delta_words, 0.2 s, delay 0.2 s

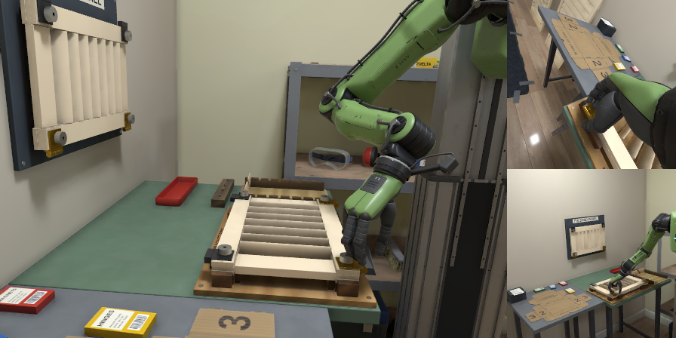R 216 293 629, 5 100 2, -85 5 -53, 35, tips 15 20 124, 24 74 126, 7 68 124, -10 40 66. Base. Camera 364, 1 23 97, 100 -4 0

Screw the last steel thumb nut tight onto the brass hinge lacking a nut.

R left 13 down 3 near 1 cw 1 tipleft 1 open 8t500500500i500501500m500514502r500500500 B500500500
